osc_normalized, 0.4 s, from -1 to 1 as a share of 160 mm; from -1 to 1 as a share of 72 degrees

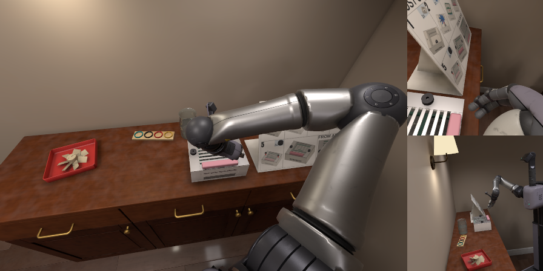R 370 -303 1061, 51 -24 -82, -72 -65 -26, 50, tips 12 8 104, 20 71 106, 5 71 105, -9 34 55. Base. Head -33 46. Camera 118 -47 1486, 58 -38 -72, -55 -83 0

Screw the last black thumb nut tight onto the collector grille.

done
